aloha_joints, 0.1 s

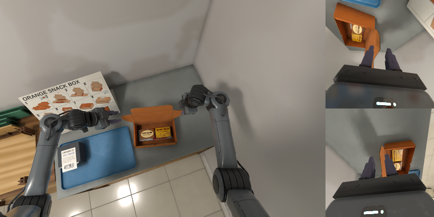R joints 28 -6 -10 65 -67 -81 -29, 538 -30 215, 9 17 -98, -94 -31 -14, 30. L joints -9 23 16 96 -71 -27 5, 427 301 201, 44 -49 -76, 83 55 13, 35. Torso joints 689. Base. Head 12 68. Camera 216 12 977, 37 8 -93, 21 -98 0
[-0.162, 0.406, 0.283, 1.676, -1.240, -0.479, 0.084, 0.37, 0.494, -0.110, -0.182, 1.129, -1.165, -1.416, -0.514, 0.32, 0.689, 0.000, 0.000, 0.000, 0.209, 1.186]

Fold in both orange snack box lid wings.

[-0.147, 0.391, 0.257, 1.643, -1.207, -0.489, 0.051, 0.30, 0.500, -0.081, -0.242, 1.101, -1.105, -1.356, -0.532, 0.32, 0.689, 0.000, 0.000, 0.000, 0.206, 1.186]
